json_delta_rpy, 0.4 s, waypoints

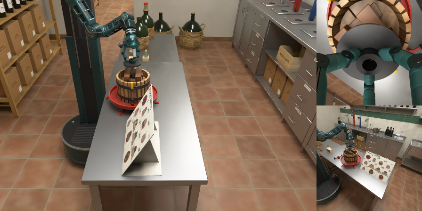R 305 416 312, 0 0 -100, -92 -38 0, 32, tips 0 -24 151, 22 12 151, -21 12 151. Base. Camera 1760 592 982, -82 -1 -57, -2 100 2

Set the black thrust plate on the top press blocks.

{"arm": {"position": {"x": 0.0, "y": -0.9, "z": -36.1}, "rotation": {"roll": -0.1, "pitch": 0.0, "yaw": 0.0}, "grip": 0.12, "thumb": {"thumb_x": 0.0, "thumb_y": 22.9, "thumb_z": -11.0}, "index": {"index_x": -26.9, "index_y": -17.9, "index_z": -18.0}, "middle": {"middle_x": 26.1, "middle_y": -17.0, "middle_z": -17.0}}}
